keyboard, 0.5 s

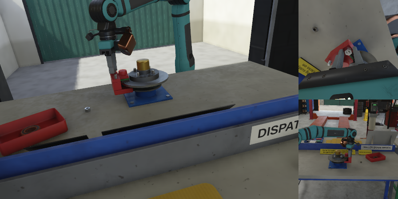R -170 247 859, 0 100 0, 14 0 99, 29. Camera 371, -3 42 91, 100 8 0

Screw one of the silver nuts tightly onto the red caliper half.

> w1 x29
